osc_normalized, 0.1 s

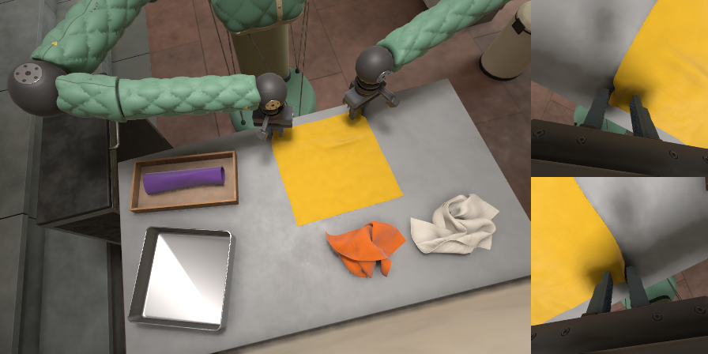R 576 -62 22, 0 0 -100, -31 -95 0, 22. L 573 203 21, 0 0 -100, 36 -93 0, 32. Base. Camera 1028 -109 830, -36 -2 -93, 21 97 -10

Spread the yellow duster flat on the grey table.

[0.007, -0.001, 0.036, -0.001, 0.000, 0.093, 0.78, 0.005, -0.001, 0.031, 0.000, 0.001, 0.054, 0.54, 0.000, 0.000, 0.000]
